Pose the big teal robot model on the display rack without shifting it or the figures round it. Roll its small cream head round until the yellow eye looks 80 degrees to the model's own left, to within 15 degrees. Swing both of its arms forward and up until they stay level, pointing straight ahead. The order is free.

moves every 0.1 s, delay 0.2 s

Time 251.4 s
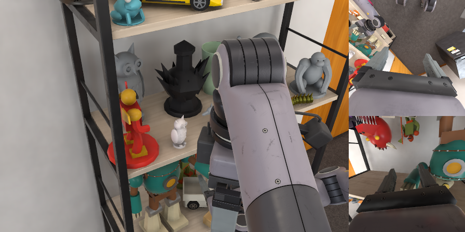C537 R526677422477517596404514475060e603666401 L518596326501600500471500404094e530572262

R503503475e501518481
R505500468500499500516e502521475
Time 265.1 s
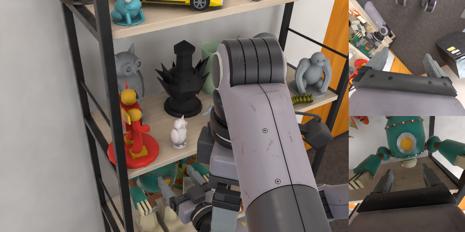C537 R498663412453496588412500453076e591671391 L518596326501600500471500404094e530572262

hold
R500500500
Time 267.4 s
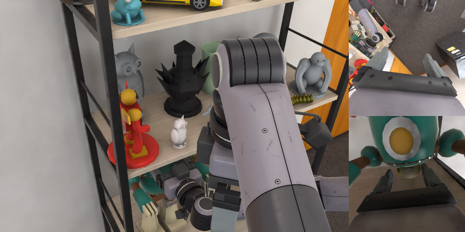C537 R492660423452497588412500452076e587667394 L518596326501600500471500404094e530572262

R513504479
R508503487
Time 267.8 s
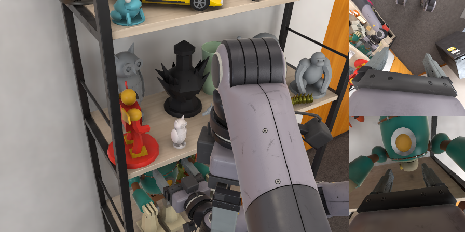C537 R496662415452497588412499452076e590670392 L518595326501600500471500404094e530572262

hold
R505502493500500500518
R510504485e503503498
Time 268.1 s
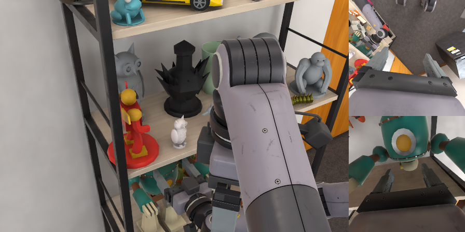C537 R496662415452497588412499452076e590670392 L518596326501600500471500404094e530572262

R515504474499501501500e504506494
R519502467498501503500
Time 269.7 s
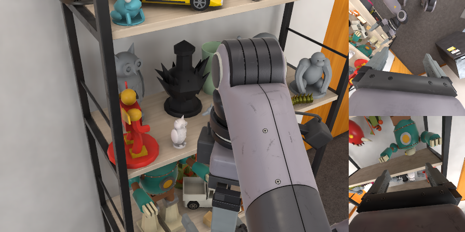C537 R516664380456497590411486456094e598684370 L518596326501600500471500404094e530572262

hold
hold
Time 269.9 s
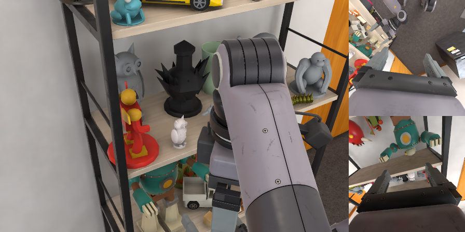C537 R516664380456497590411486456094e598684370 L518596326501600500471500404094e530572262

hold
hold
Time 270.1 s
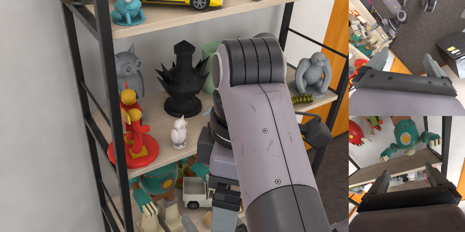C537 R516664380456497590411486456094e598684370 L518596326501600500471500404094e530572262

done
